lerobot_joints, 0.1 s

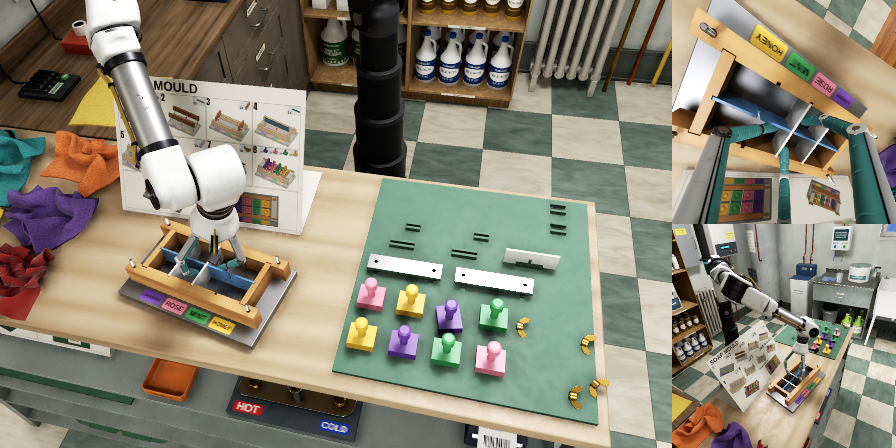R joints 27 97 -65 83 -89 67 -36, 227 -680 53, -27 -12 -96, -87 -40 29, 43, tips 0 -16 200, 30 19 200, -27 17 198. Torso joints 497. Base. Camera 899 -878 914, -51 39 -76, 66 75 -6
{"j1.pos": 27.1, "j2.pos": 97.4, "j3.pos": -65.0, "j4.pos": 83.1, "j5.pos": -88.9, "j6.pos": 67.1, "j7.pos": -35.6, "grip.pos": 24, "thumb_x.pos": 0.0, "thumb_y.pos": -15.7, "thumb_z.pos": 199.9, "index_x.pos": 29.9, "index_y.pos": 18.8, "index_z.pos": 199.8, "middle_x.pos": -27.4, "middle_y.pos": 16.5, "middle_z.pos": 198.2, "t1.pos": 497.0, "forward.pos": 0.0, "left.pos": 0.0, "turn_left.pos": 0.0}

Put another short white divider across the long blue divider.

{"j1.pos": 27.3, "j2.pos": 98.7, "j3.pos": -64.8, "j4.pos": 84.3, "j5.pos": -88.4, "j6.pos": 67.8, "j7.pos": -35.4, "grip.pos": 27, "thumb_x.pos": 0.0, "thumb_y.pos": -16.4, "thumb_z.pos": 199.9, "index_x.pos": 29.7, "index_y.pos": 18.5, "index_z.pos": 199.7, "middle_x.pos": -33.9, "middle_y.pos": 18.5, "middle_z.pos": 199.7, "t1.pos": 497.1, "forward.pos": 0.2, "left.pos": -0.1, "turn_left.pos": 0.0}
